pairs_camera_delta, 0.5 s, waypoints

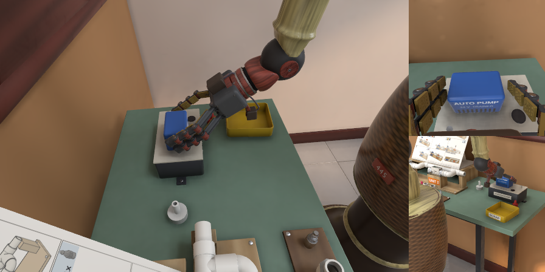R -70 -22 556, -80 47 38, -6 -69 72, 110. Camera 474, -5 -71 -70

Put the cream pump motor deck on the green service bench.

position x=+0 y=+0 z=+0 grip=-45
